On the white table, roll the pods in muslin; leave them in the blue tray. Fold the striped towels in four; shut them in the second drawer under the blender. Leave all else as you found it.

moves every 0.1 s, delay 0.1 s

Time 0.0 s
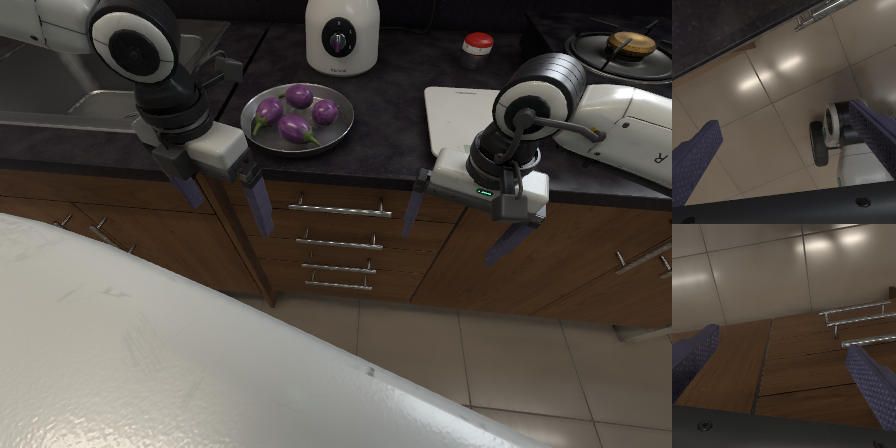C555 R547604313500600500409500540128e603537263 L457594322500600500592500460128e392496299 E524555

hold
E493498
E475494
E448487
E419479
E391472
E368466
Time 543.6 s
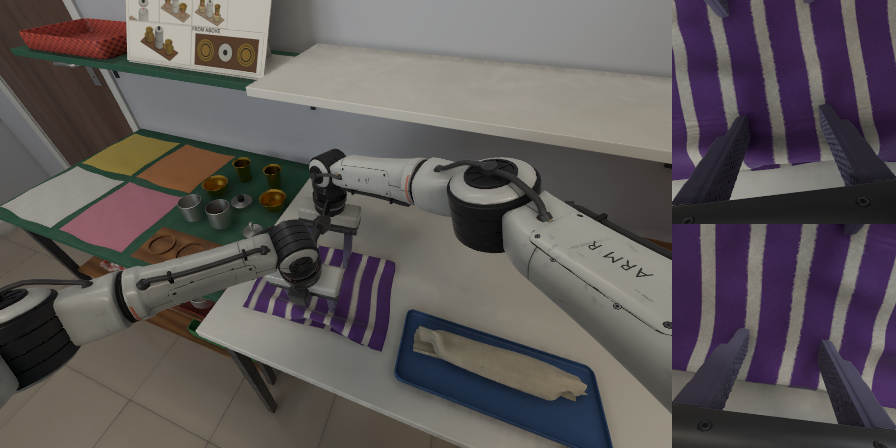C544 R496643361499600495403500526070e543551310 L488643333506597521597500474070e419570282 E490545

R500504499 L500504501500500500500
R500504499 L500505501
R500504500500500500490 L500505501500500500490
R500504499500500500490 L499504500500500500490
R500504499499500500490 L499504500500500500490
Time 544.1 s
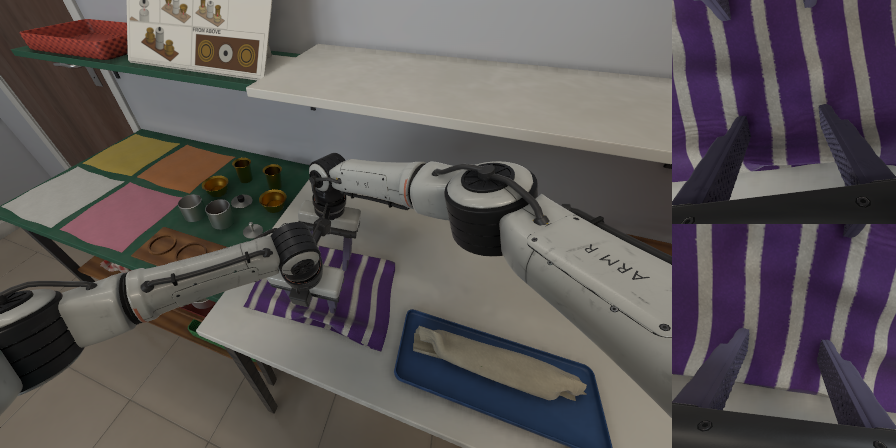C544 R496644361499600496403500526070e543552311 L489644333506597522597500475070e420571282 E490545

hold
hold
R500504499500500500503
R500503499500500500494 L500504500499500501494
R500504499499500500490
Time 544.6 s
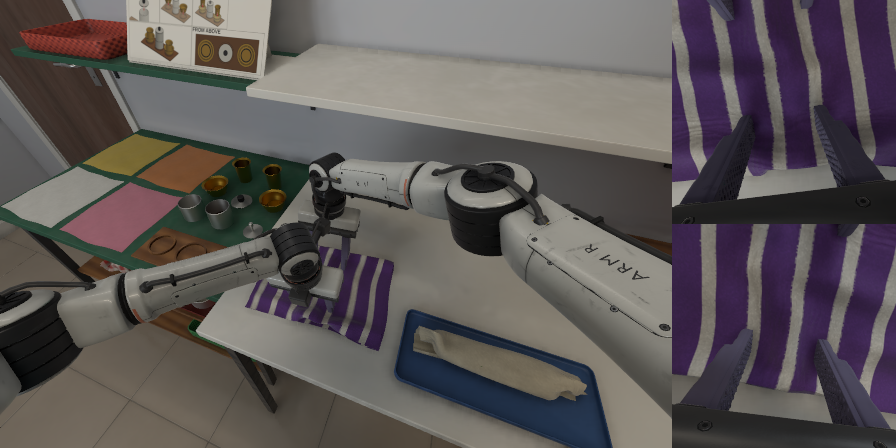C544 R496644361499600496403500526063e543552311 L489643333506597522597500475061e419571282 E490545

R500504500499500500490 L499504500500500500500
R500504499499500500490
R500504499499500500503 L499504500
hold
R501504499500500500494 L499504500500500501492
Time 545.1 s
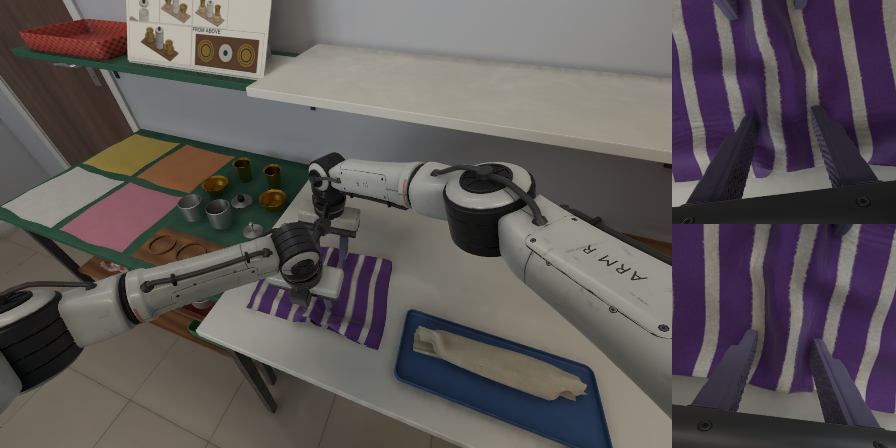C544 R496644361499600495403500526053e542552310 L489643333506597522597500475055e419571282 E490545

R501504499500500500490 L499505500
R501505499499500500490
R500505499499500500490 L499504500
hold
R500504499500500500504
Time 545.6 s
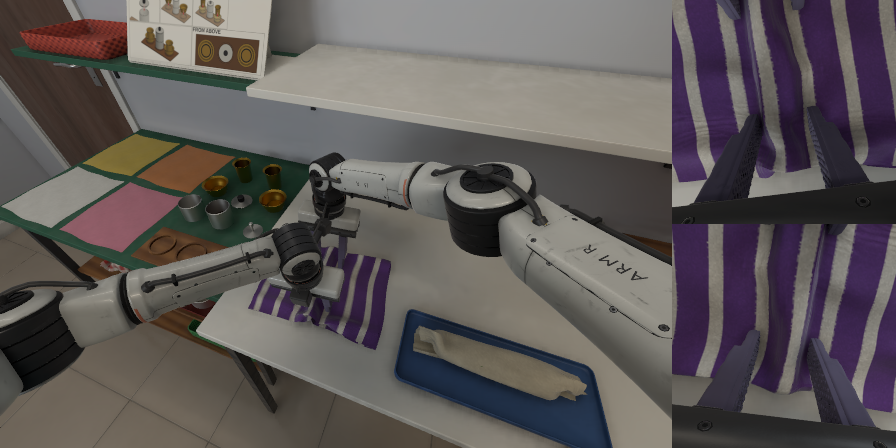C544 R496644361499600495403500526045e542552310 L489644333506597523597500475047e420571282 E490545

R501504499500500500495 L499505500499500500493
hold
R501505499 L499504500
L499504500500500501504
R500504499
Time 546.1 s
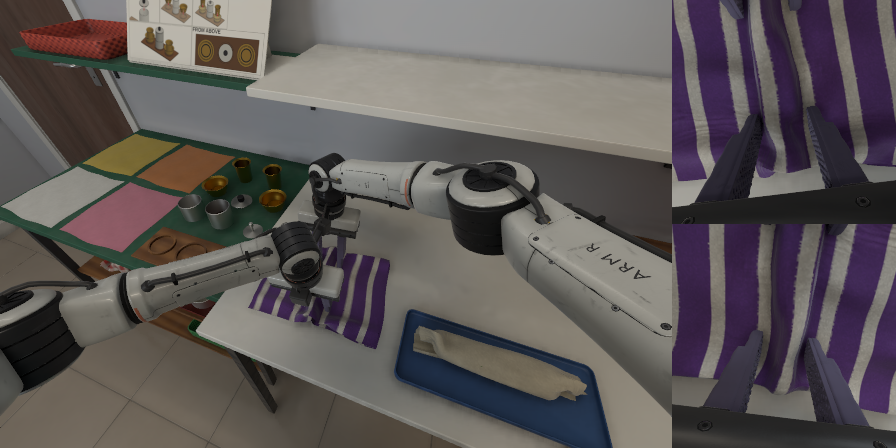C544 R496644361499600496403500526041e543552311 L489644333506597522597500475040e420571282 E490545

L499505500500500500500
R500505499499500500490 L499505500500500500492
R500504499499500500490
R500504499499500500504 L499504500
hold
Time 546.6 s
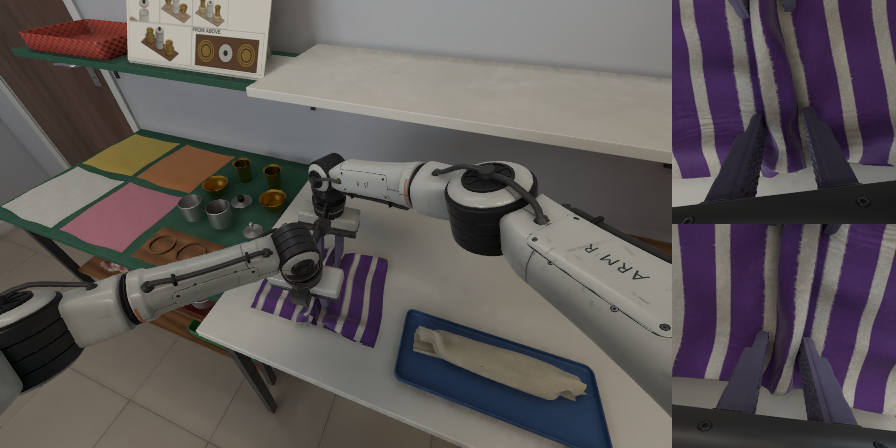C544 R496644361499600496403500526031e542552311 L489644333506597522597500475033e420571282 E490545

R500505499499500500495 L499505500500500500493
hold
hold
hold
R501504499500500500492 L499505500499500501492
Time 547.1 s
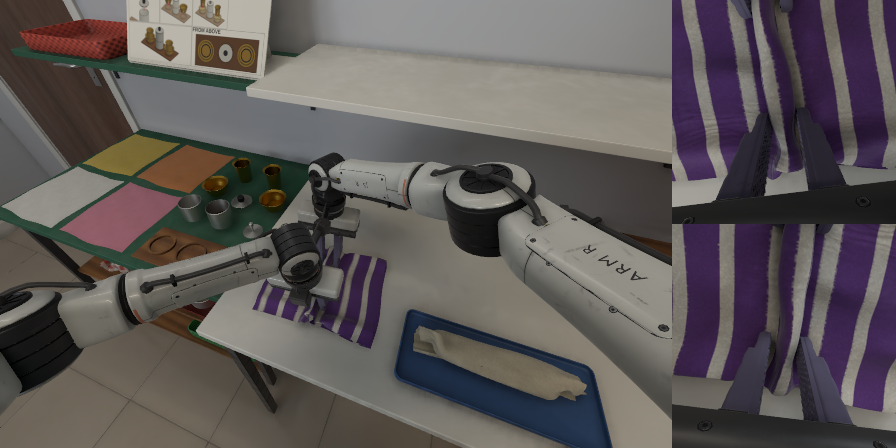C544 R496644361499600495403500526027e542552310 L489644333506597523597500475026e419571282 E490545

hold
R501505500499500500493 L499504499500500500493
L499504499500500500500
R500504499499500500493 L499505500499500500493
hold
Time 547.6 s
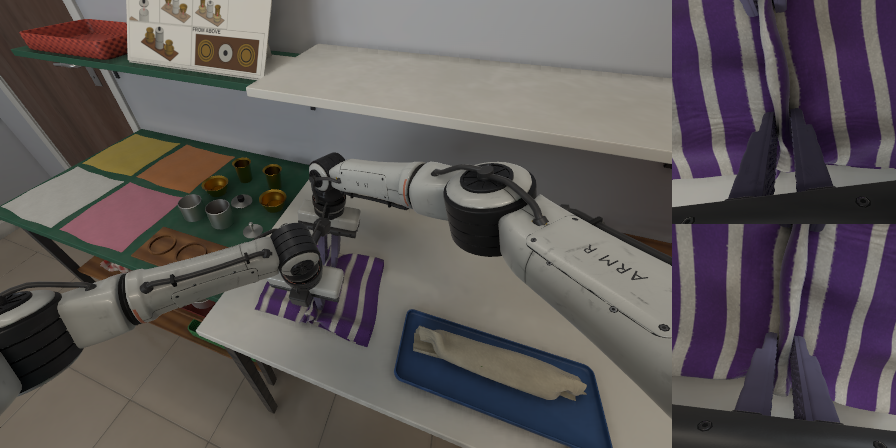C544 R496644361499600495403500526015e542552311 L489643333506597523597500475015e419571282 E490545

R500504499500500500494 L500505500500500500494
R501504499500500500494 L500504500500500501494
R501505499499500500495 L499504500500500501494
R500505500499500500495 L499505500
R500504500500500500495 L500506499
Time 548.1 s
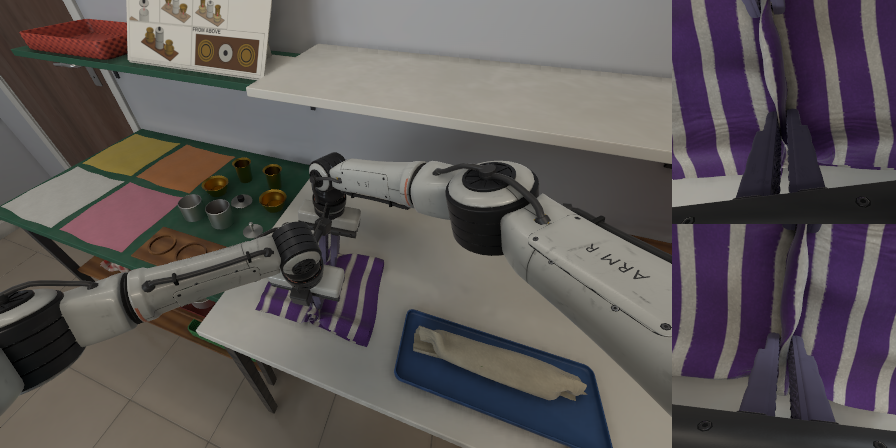C544 R496644361498600495403500526011e542552311 L488643334505597523597501475004e420571282 E490545

hold
R501505500
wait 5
R501504500 L500504498
R501502500499499500500 L500503498498501499500
R501499500 L500501498497501499500
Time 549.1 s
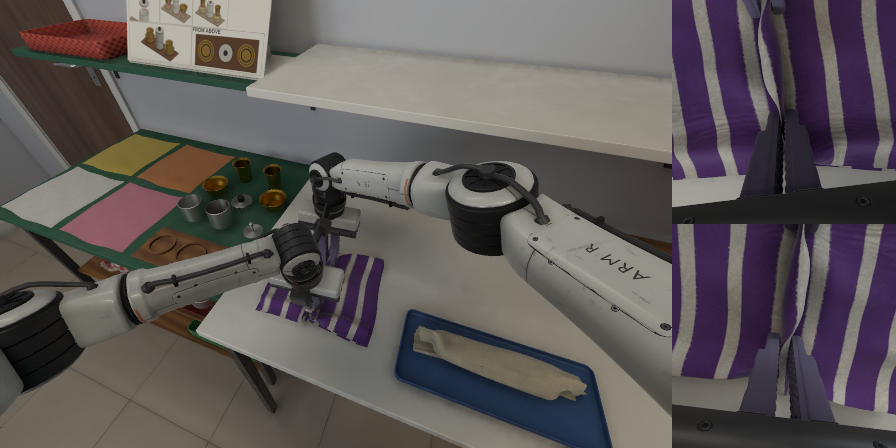C544 R496644361498600495403500526010e543552311 L488643333505597523597501475004e420571282 E490545

R500498500 L500500499
R500497500 L500499499
R500494499 L500495498
R500490499 L499490498
R500486498 L499487498
